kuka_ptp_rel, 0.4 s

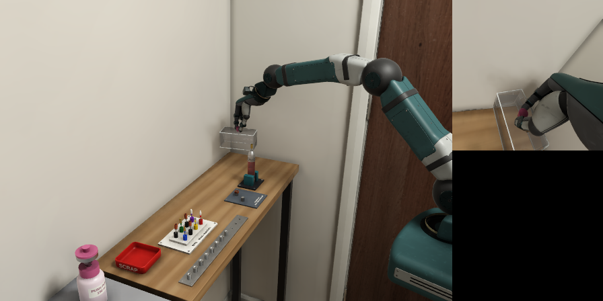R joints 4 37 67 35 25, 780 -21 155, 11 25 -96, 92 -40 0, 5, tips 15 31 124, 16 59 125, 6 43 71. Torso joints 475. Camera -140 1071 661, 62 -69 -39, -75 -67 0

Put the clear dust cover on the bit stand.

PTP_REL {A1 -3.77, A2 -2.67, A3 -7.48, A4 11.85, A5 -9.10}
GRIP(0.0)
